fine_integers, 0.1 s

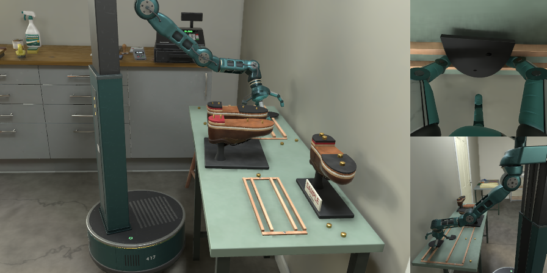R 667 -194 34, 54 -17 -82, 65 71 28, 111, tips 0 -65 153, 55 32 152, -55 32 152. Base. Camera -408 -1746 657, 38 84 -39, 91 -40 3
66729,-19359,3388,10159,23242,847,11124,0,-6450,15285,5511,3182,15242,-5511,3182,15238,0,0,0

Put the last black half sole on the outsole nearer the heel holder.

66679,-19341,3248,10175,23251,838,10673,0,-5950,15285,5211,3082,15242,-5211,2982,15238,2,0,-2
